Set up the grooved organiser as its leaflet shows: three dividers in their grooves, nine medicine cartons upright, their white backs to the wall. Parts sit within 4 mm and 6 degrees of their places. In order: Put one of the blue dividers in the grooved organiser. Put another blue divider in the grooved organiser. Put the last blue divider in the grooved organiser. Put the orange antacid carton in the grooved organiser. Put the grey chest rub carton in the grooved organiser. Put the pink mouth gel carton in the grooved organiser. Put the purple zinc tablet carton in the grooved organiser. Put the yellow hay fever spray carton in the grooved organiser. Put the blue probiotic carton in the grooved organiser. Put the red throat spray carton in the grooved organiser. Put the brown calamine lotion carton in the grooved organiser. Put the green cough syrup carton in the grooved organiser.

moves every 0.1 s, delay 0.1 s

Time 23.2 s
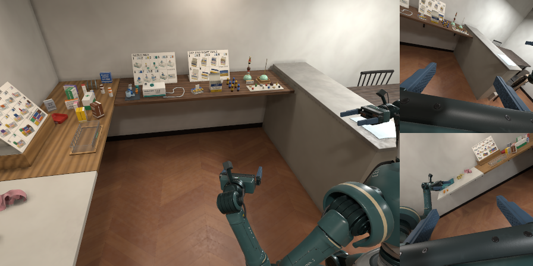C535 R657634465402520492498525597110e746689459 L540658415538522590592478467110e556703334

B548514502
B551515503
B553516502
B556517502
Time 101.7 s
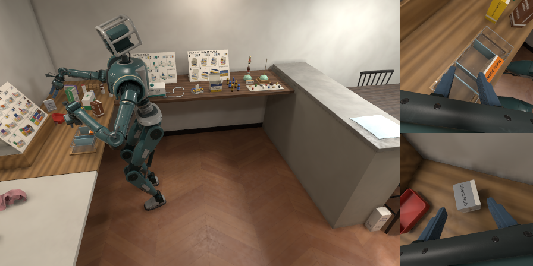C535 R204718679453578458433501575077e304690714 L309705554464581546578499563042e390691499

L490493464500480501500
L492495464500480501500
L493496464500481501500
L494497464500481501500
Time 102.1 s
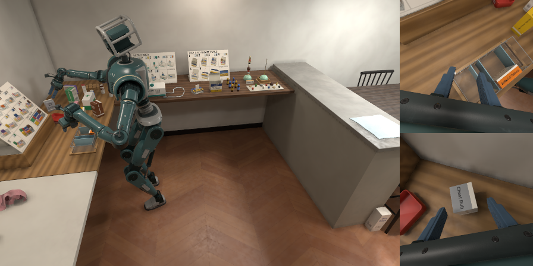C535 R202719679453578458433499574077e302689712 L305702539451580534557500583042e396688496

L495497464500480501500
L498498464501480501500
L500498463501481501500
L502499464500481501500
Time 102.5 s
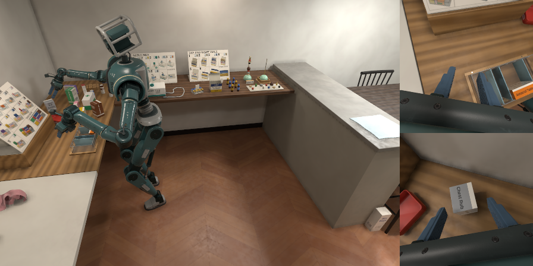C535 R202719679453578458433499574077e302689712 L304701522442579517528499596042e404683494

L503499464499480501500
L505499463500480501500
L507500463500481501500
L510500463500481501500
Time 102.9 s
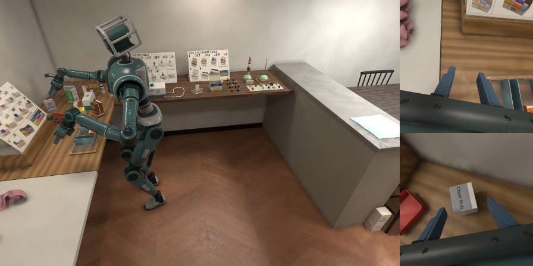C535 R202719679453578458433499574077e302689712 L305701508438579502503499600042e408680493

L512500463499481501500
L516499463499480501500e519486500
L519499464500480501500
L522500464500480501500
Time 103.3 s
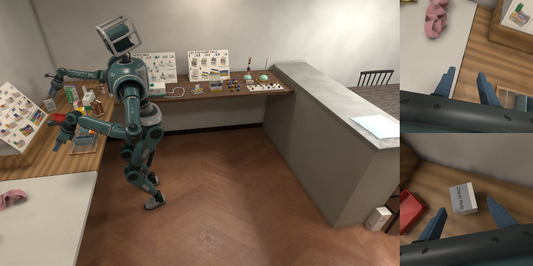C535 R202719679453578458433499574077e302689712 L311701493439578484474500597042e416674493

L525500464499481501500
L528500465499482501500
L529500467499483500500
L526501474500486500500
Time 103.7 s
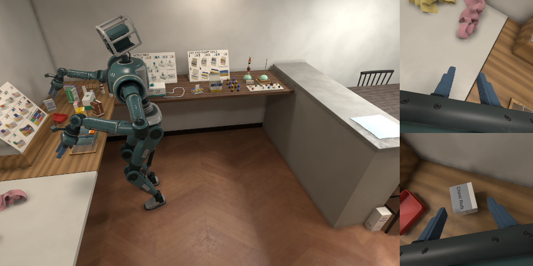C535 R202719679453577458433499574077e302689712 L321701478445577468449500586042e425668494

L518501483500491500500
L510501492499495500500
hold
hold
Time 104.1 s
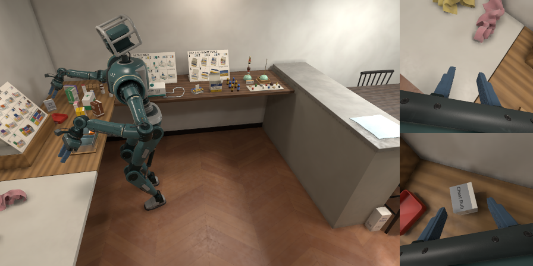C535 R202719679453578458433499574077e302689712 L328701471448576461440500580042e429675497

hold
hold
R498502496
R495506491499499500500
R492513486499498499500
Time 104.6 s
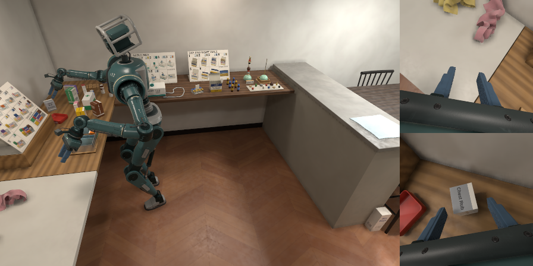C535 R202719678453577458433499574077e302689711 L328701471449576461439500580042e429676497

R491519485499498499500
R492520488
R494518492
R496512496
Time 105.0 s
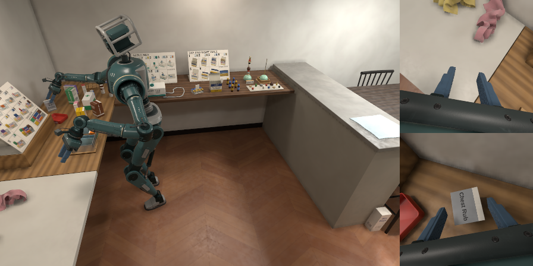C535 R198727673454577456431501573077e298690705 L327701471449576461439500580042e429676497

R497507498
hold
R500501500
hold
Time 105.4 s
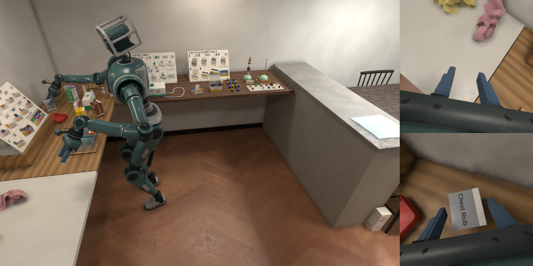C535 R197729672454577456432501573077e297691703 L327701471449576461439500580042e429676497

hold
R500500500500500500460
R500500500500500500460
R500500500500500500460
R500500500500500500460
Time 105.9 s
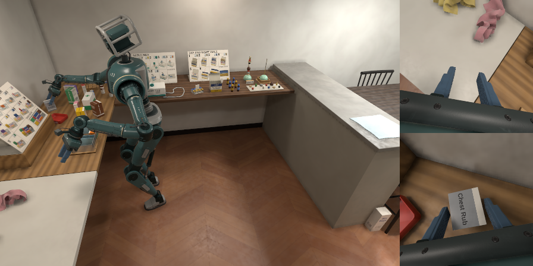C535 R197729672454577456432501573057e297691703 L327701471449576461439500580042e429676497

R500500500500500500460
R500500500500500500490
R500500500500500500490
R500500500500500500490
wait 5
R500497500
R500492500
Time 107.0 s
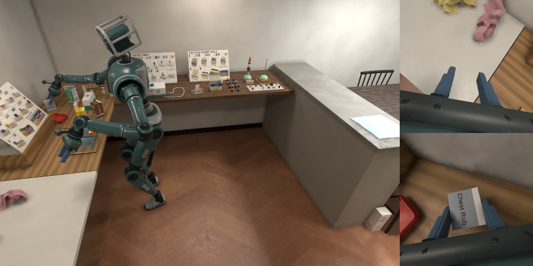C535 R197729672454577456432501573054e297691703 L327701471449576461439500580042e429676497

R500483499500499500500
R501474499
R503463497500497500500e496491504
R506455494500494500500e495489503
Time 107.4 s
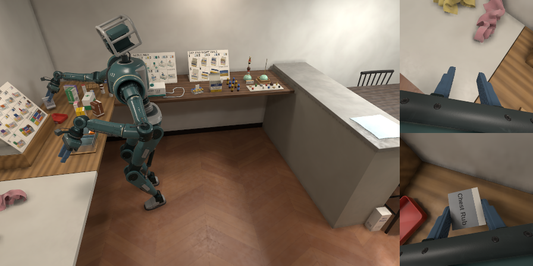C535 R198721672455577456431501572054e297689704 L327701471449576461439500580042e429676497

R510450488500492500500
R515449483500491500500
R523455475500490500500
R529465468499490500500
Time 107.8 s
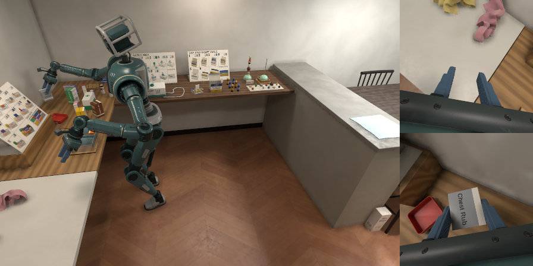C535 R203701666460578451423500564054e295684706 L327701471449576461439500580042e429676497

R535478463499489500500
R538488460500489500500
R539495457500490500500e505512497
R539499456500490500500e504514493
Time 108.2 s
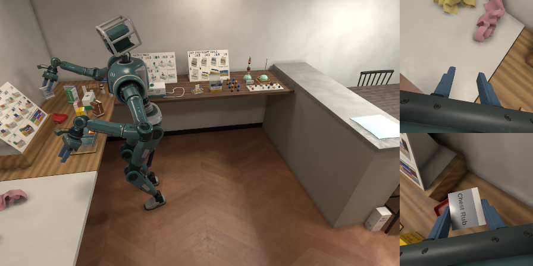C535 R220692648468577445413500550054e296685707 L327701471449576461439500580042e429676497

R538501458499491500500
R535501461499492499500
R527500471500495499500
R517500481500497500500
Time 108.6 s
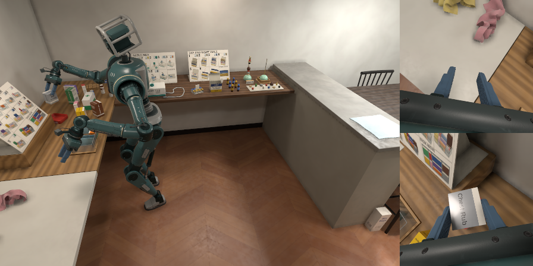C535 R233692633474577442409500541054e297689705 L327701471449576461439500580042e429676497

R508500491
R502500497499499500500
R500500500
hold
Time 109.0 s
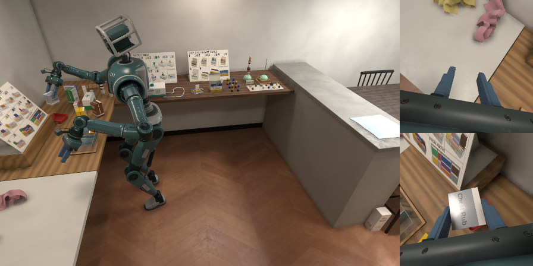C535 R236692630475577441408500539054e297690704 L327701471449576461439500580042e429676497

B500499499
B497496491
B491490477
B485484461
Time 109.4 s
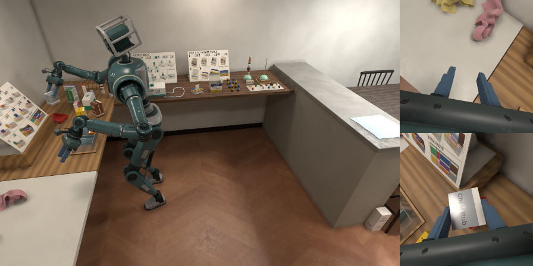C535 R236692633474577442408500540054e298690706 L325701473448576462441500581042e428676498

L500498502500500500500 B479478447
B475474436
B472471429
B472471428
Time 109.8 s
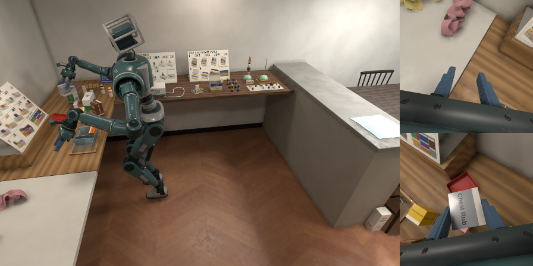C535 R245692670465577446416500555054e316690728 L307701498443577471455500589042e414675504

B473472431
B476475439
B481480450
B487486464
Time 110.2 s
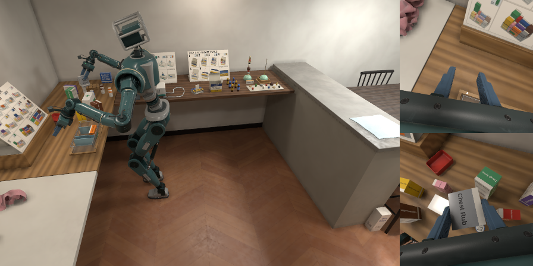C535 R266692715455577455429500571054e351690760 L290700534438576483474500597042e394675519

B493492480
hold
L500501499
hold
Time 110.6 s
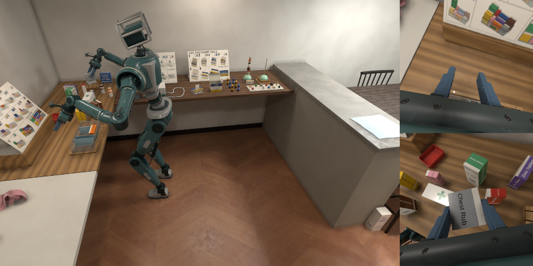C535 R270692722453577456432500573054e357690764 L288701540437576485478500597042e391675521

hold
hold
hold
hold
R503500493500499500500
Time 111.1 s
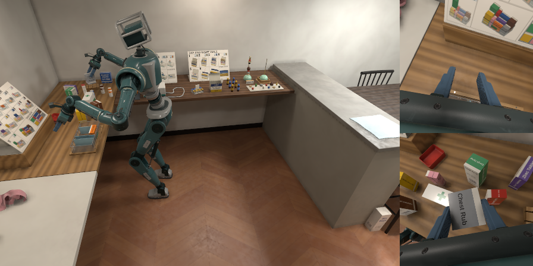C535 R269692721453577456432500573054e356690764 L288701539437576485478500597042e391676521

R506501484500497500500
R510502469500495500500
R514502457500493500500
R518502448500491500500
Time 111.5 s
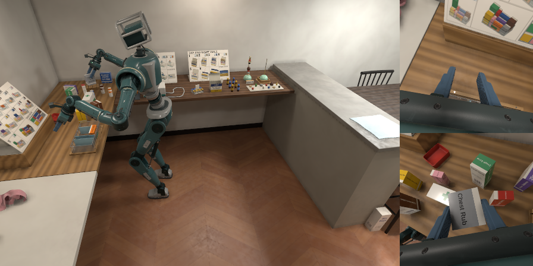C535 R272693712456577454428500570054e355692761 L288701539437576485478500597042e391676521

R519502446500489500500
R519502446500488500500e487510479
R519502445500488500500
R519503445499488500500
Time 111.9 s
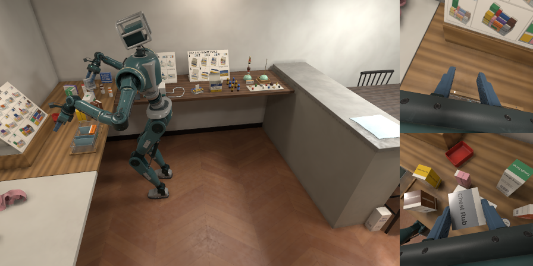C535 R279694693462577449420500559054e351694756 L288701539437576485478500597042e391676521

R520503446499488500500
R520502446500487500500
R520502445500486500500
R519503445500486500500e485505467
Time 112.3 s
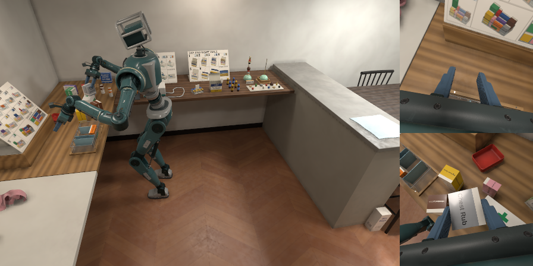C535 R287695670472577443410500544054e344697746 L288701539437576485478500597042e391676521

R519502446500487500500e486505465
R520502446500487500500
R520502447500487500500
R520502447499487500500
